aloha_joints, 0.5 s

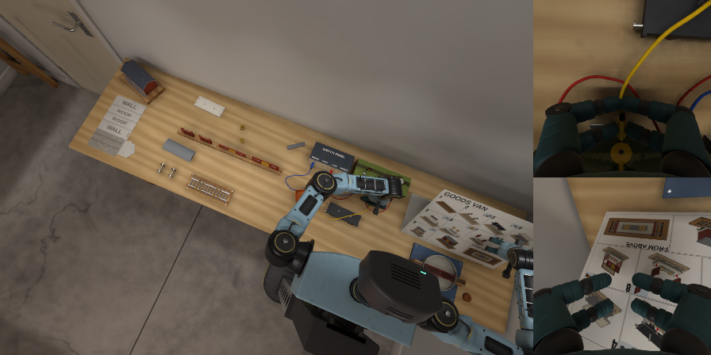R joints 80 104 -89 111 64 -64 -75, 411 -574 178, 34 -34 -88, 6 94 -34, 21, tips 19 -19 109, 19 19 109, -19 19 109, -19 -18 109. L joints 69 -5 -97 61 76 -77 -21, 439 -86 18, -5 0 -100, 1 100 0, 0, tips 19 5 108, 19 -6 109, -19 -11 108, -19 11 108. Torso joints 790. Base. Camera 46 277 1294, 23 9 -97, 39 -92 1
[1.211, -0.094, -1.692, 1.072, 1.333, -1.346, -0.365, 0.00, 0.019, 0.005, 0.108, 0.019, -0.006, 0.109, -0.019, -0.011, 0.108, -0.019, 0.011, 0.108, 1.390, 1.809, -1.559, 1.941, 1.113, -1.123, -1.307, 0.19, 0.019, -0.019, 0.109, 0.019, 0.019, 0.109, -0.019, 0.019, 0.109, -0.019, -0.018, 0.109, 0.790, 0.000, 0.000, 0.000]

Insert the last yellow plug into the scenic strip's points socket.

[1.214, -0.100, -1.685, 1.045, 1.330, -1.341, -0.368, 0.00, 0.019, -0.004, 0.101, 0.019, 0.008, 0.097, -0.019, 0.003, 0.097, -0.019, -0.003, 0.097, 1.390, 1.809, -1.558, 1.941, 1.112, -1.124, -1.307, 0.19, 0.019, -0.019, 0.109, 0.019, 0.019, 0.109, -0.019, 0.019, 0.109, -0.019, -0.019, 0.109, 0.790, 0.000, 0.000, 0.000]
